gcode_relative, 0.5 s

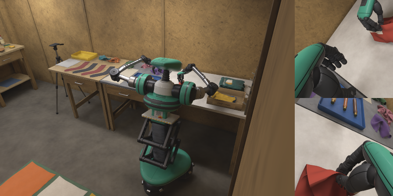R 526 26 93, -9 3 -100, 27 96 1, 0, tips 15 35 125, 22 49 125, 6 51 127, -13 48 122, -28 49 109. L 455 249 201, 14 -10 -99, -81 56 -17, 52, tips 15 -13 124, 21 -80 125, 4 -81 125, -12 -81 122, -28 -82 109. Base. Camera -1386 -656 1164, 74 42 -53, 46 -88 -5

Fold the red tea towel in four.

T1 G91 G1 X-1.0 Y38.1 Z-41.4 A4.6 B-3.9 C-1.7 S0.0
T2 G91 G1 X0.0 Y0.0 Z0.0 A0.0 B0.0 C0.0 S52.2
